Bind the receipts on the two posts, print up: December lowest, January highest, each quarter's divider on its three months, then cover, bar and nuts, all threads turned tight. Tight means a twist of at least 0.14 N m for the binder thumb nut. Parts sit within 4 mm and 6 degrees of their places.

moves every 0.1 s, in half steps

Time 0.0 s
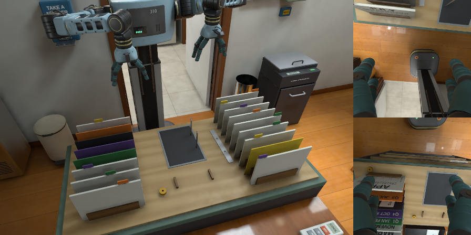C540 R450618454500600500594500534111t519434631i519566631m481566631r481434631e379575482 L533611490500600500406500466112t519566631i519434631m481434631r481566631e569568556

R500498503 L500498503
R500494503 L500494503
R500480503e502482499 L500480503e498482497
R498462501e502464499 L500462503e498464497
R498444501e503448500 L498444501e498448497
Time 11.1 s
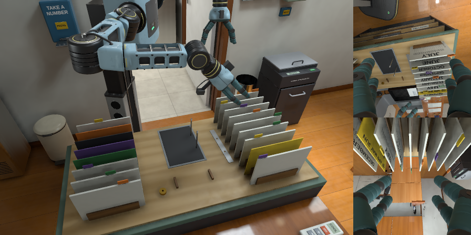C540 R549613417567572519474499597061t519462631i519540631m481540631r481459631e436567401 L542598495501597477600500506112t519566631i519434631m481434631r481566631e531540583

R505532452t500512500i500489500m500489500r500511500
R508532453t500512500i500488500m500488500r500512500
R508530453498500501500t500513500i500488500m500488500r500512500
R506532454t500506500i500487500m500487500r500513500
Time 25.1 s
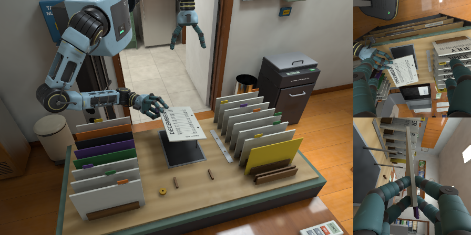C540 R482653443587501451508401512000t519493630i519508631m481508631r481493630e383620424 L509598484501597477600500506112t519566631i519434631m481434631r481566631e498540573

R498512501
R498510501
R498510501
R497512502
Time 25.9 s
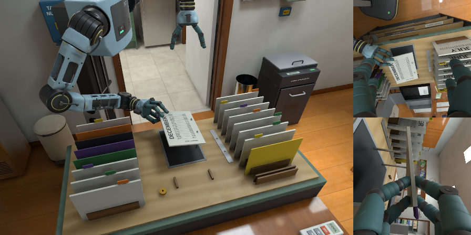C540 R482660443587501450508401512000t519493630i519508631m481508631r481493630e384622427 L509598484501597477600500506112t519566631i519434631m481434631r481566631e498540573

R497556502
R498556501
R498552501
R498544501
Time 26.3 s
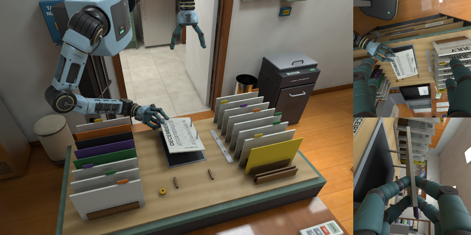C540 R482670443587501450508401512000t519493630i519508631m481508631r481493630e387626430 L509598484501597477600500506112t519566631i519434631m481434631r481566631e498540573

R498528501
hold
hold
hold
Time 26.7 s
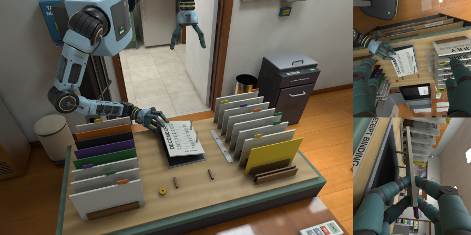C540 R482673443587501450508401512000t519493630i519508631m481508631r481493630e388627431 L509598484501597477600500506112t519566631i519434631m481434631r481566631e498540573

R497498502500500500500
hold
Rt500514493i500474483m500475484r500524485
R498498501t500499500i500499500m500501500r500501500
Rt500498500i500502500m500502500r500498500
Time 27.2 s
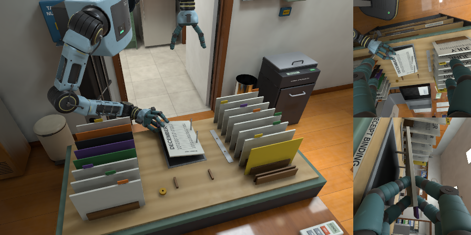C540 R482673443587502450509401512000t519493630i519508631m481508631r481492630e388627431 L509598484501597477600500506112t519566631i519434631m481434631r481566631e498540573

Rt500496500i500504500m500504500r500496500
Rt500493500i500506499m500506499r500494499
Rt500493501i500507499m500506500r500493500
Rt500495501i500505500r500494500
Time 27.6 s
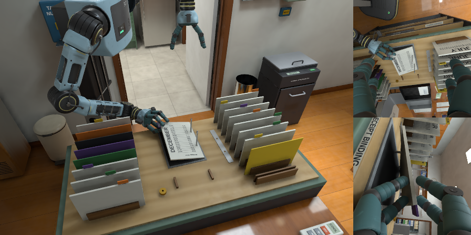C540 R482673443587501450508401512012t519486630i519515631m481514631r481485630e388627431 L509598484501597477600500506112t519566631i519434631m481434631r481566631e498540573

Ri500502500r500495500
hold
R498496501r500499500
hold
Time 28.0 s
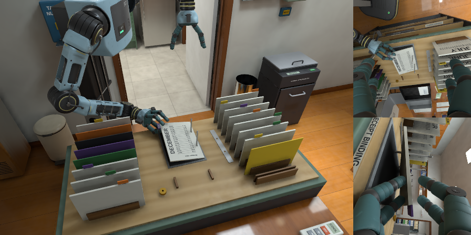C540 R482673443587501450508401512017t519483631i519517631m481516631r481480631e388627431 L509598484501597477600500506112t519566631i519434631m481434631r481566631e498540573

R498494501r500501500
R487496507r500502500
R469496515r500503500
R449498522r500503500
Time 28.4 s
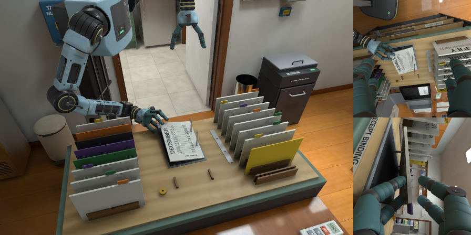C540 R480673444587501450508401512017t519483631i519517631m481516631r481481631e387626431 L509598484501597477600500506112t519566631i519434631m481434631r481566631e498540573

R435498527r500504500e476486498
R438486530500494500500
R450466533499484498500r500502500
R465442537498470497500
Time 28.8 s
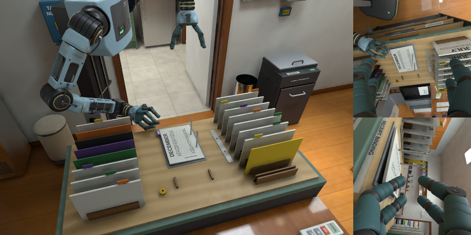C540 R471671449588502453508401512017t519483631i519517631m481516631r481484631e382623430 L509598485501597477600500506112t519566631i519434631m481434631r481566631e498540573

R474422539496460495500
R478412541495454494500
R478410538495452494500
R480412534493450493500
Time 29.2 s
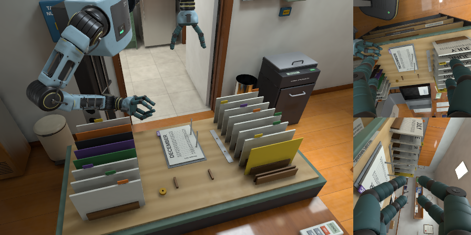C540 R467658455597499475503401515017t519483631i519517631m481516631r481484631e380613418 L509598484501597477600500506112t519566631i519434631m481434631r481566631e498540573

R482414530493450493500
R483418524491450494500
R484422519491450494500
R485428511489450495500
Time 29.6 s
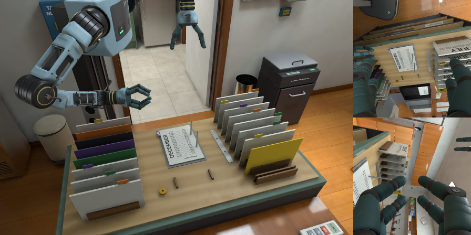C540 R464645459600497499497402518017t519483631i519517631m481516631r481484631e386598403 L509598484501597477600500506112t519566631i519434631m481434631r481566631e498540573

R487434502488450494500
R485440493486450495500
R486446483485452496500
R483452470480452497500
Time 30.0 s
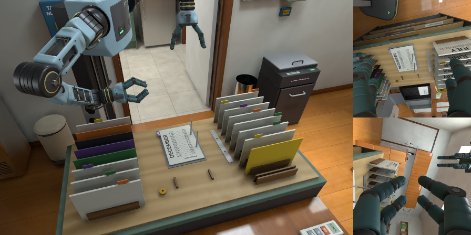C540 R462635460596496528489403523017t519483631i519517631m481516631r481484631e402580391 L509598484501597477600500506112t519566631i519434631m481434631r481566631e498540573

R482460458479454498500
R478468442476456498500
R475476427473460500500
R469484409468464501500
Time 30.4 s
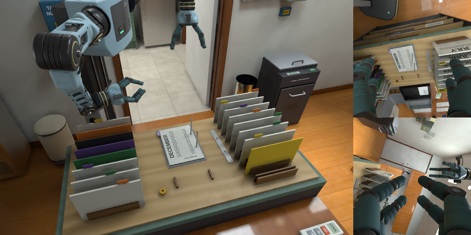C540 R458628451584502555481407532017t519483631i519517631m481516631r481484631e424558391 L509598484501597477600500506112t519566631i519434631m481434631r481566631e498540573

R463492394464468501500
R455498382461472504500
R447504375459476505500
R440508373456480504500e524472517
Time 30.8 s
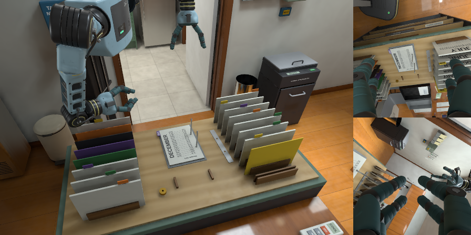C540 R451628433573517567476415547017t519483631i519517631m481516631r481484631e434546396 L509598484501597477600500506112t519566631i519434631m481434631r481566631e498540573

R435510372455484506500
R430508375453486507500
R427508378453490507500
R422506381451492508500e475494496
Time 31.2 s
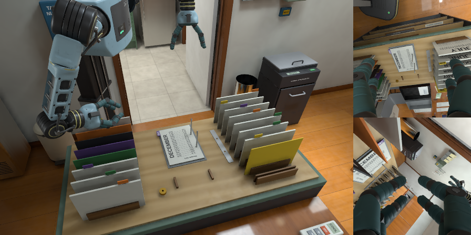C540 R440630412566536566474428565017t519483631i519517631m481516631r481484631e435544397 L509598484501597477600500506112t519566631i519434631m481434631r481566631e498540573

R416506383451494508500e468496493
R412506388451496508500e467502492
R410506392450496506500e467508489
R411508397450498506500e469514488
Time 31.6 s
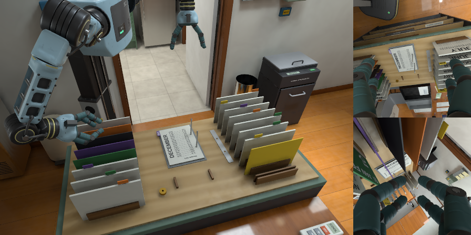C540 R428632394562553557475444579017t519483631i519517631m481516631r481484631e430544396 L509598484501597477600500506112t519566631i519434631m481434631r481566631e498540573

R411510401449498505500e466518487
R416516408448498503500e462522485
R422524413447500499500e457528484
R439538418449500495500
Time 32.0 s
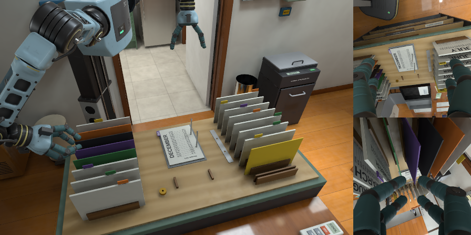C540 R413634376560570539474471592017t519483631i519517631m481516631r481484631e424548394 L509598484501597477600500506112t519566631i519434631m481434631r481566631e498540573

R457558427452502488500
R481566442459502485500
R498564460469504485500
R507548475482504488500
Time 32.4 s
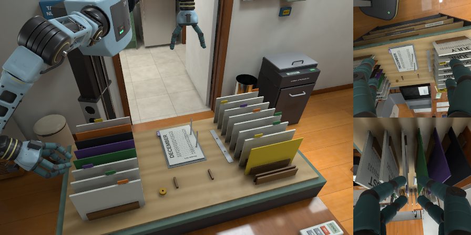C540 R408644365566572522473495596017t519483631i519517631m481516631r481484631e416555391 L509598484501597477600500506112t519566631i519434631m481434631r481566631e498540573

R507528490490502493500
hold
R501502502
hold
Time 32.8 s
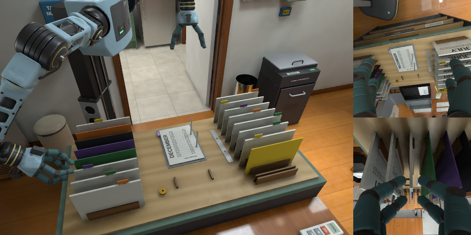C540 R409648363568571519474500597017t519483631i519517631m481516631r481484631e413557391 L509598484501597477600500506112t519566631i519434631m481434631r481566631e498540573

hold
R508508504
R519520506
R529530509
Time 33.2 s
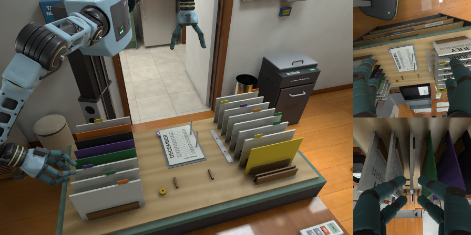C540 R411650363568571518474500597017t519483631i519517631m481516631r481484631e413557391 L509598484501597477600500506112t519566631i519434631m481434631r481566631e498540573

R533532508
R530530508
R524524505498502501500
R514514505
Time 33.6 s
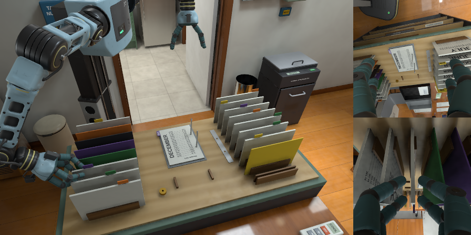C540 R416655364568571518474500597017t519483631i519517631m481516631r481484631e413558391 L509598484501597477600500506112t519566631i519434631m481434631r481566631e498540573

hold
hold
Rt500505500i500495500m500495500r500505500
hold
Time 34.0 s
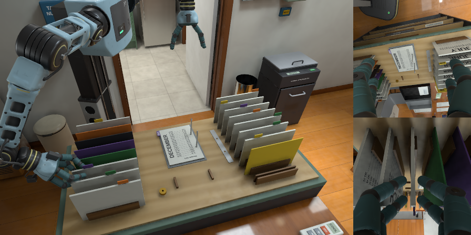C540 R417655364568571517475500597013t519486631i519515631m481515631r481486631e413558391 L509598484501597477600500506112t519566631i519434631m481434631r481566631e498540573

Ri500495500m500495500r500505500
Rt500505500i500495500m500495500r500505500
Rt500505500i500495500m500495500r500505500
Rt500505500i500495500m500495500r500505500
